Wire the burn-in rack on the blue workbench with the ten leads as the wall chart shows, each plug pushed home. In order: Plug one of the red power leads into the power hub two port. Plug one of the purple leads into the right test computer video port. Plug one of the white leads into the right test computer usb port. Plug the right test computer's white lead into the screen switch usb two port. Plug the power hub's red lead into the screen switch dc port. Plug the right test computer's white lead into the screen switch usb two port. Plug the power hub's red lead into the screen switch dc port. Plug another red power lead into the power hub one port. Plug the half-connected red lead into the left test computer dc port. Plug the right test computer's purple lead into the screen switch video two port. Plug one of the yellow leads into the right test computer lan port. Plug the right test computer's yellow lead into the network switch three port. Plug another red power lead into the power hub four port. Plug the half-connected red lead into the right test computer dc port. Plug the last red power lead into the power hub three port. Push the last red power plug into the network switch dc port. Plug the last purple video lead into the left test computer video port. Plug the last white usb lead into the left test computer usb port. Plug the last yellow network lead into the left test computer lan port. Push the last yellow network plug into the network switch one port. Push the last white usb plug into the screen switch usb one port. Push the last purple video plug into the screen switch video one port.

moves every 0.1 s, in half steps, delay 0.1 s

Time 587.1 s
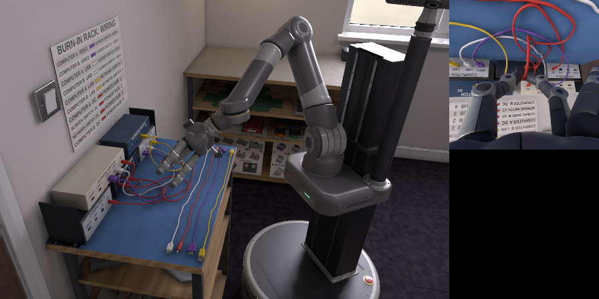C532 R457668497423564495501494400004t500484674i530625657m500512677r470627655e560579572

R468546513
R467538516
R466528520
R467518525
R468510527
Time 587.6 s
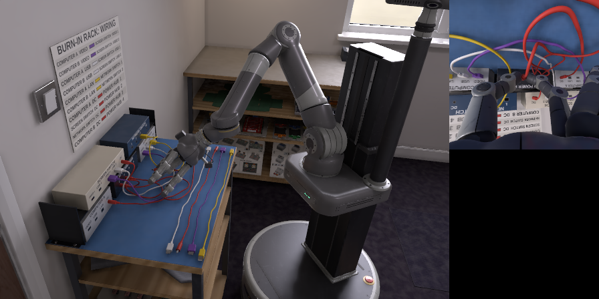C532 R448678502423563495502494400004t500484674i530625657m500512677r470627655e552585575

R468508527
R467506529
R470504528
R473504525
R480504516
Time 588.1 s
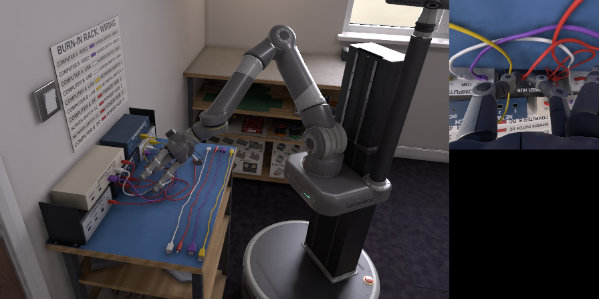C532 R439680510423563495502494400004t500484674i530625657m500512677r470627655e550588578

hold
hold
hold
hold
hold
